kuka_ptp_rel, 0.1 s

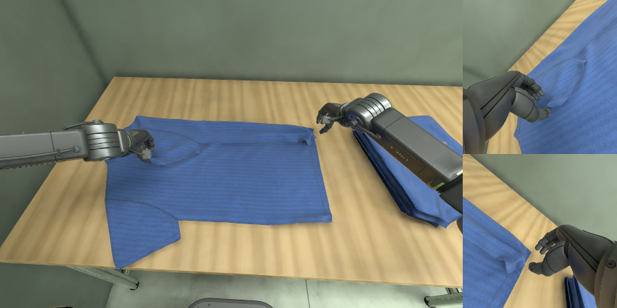R joints 52 47 -56 87 -138 52 -140, 649 -256 81, 13 10 -99, 99 0 13, 26, tips 12 20 105, 18 59 106, 3 59 105, -10 59 102, -24 61 92. L joints 94 65 -118 118 36 -50 78, 514 264 75, 5 0 -100, -100 0 -5, 25, tips 12 -20 105, 17 -59 105, 3 -58 105, -11 -59 102, -23 -60 92. Torso joints 711. Base. Head 3 52. Camera 137 4 574, 61 3 -79, 5 -100 0

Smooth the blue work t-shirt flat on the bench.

R: PTP_REL {A1 0.06, A2 -0.14, A3 -0.04, A4 -0.28, A5 0.06, A6 -0.06, A7 -0.13}
R: GRIP(26.4)
L: PTP_REL {A1 -0.04, A2 -0.12, A3 -0.01, A4 -0.20, A5 0.09, A6 0.09, A7 -0.04}
L: GRIP(25.5)
SET_base({forward -20.3, left 0.0, turn_left 0.00})
